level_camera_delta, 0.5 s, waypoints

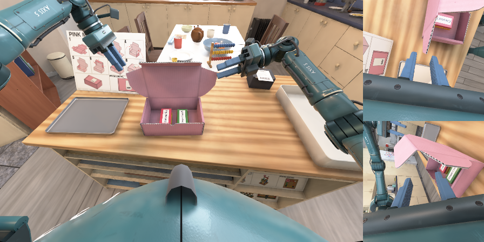R 140 243 458, -94 33 -6, 26 83 49, 47. L -231 240 500, 37 93 -2, -2 -2 -100, 28. Base. Head 0 48. Camera 1273, 0 74 67, 100 0 0

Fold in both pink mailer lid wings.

R509498524554453452486 L500500500 B500500500
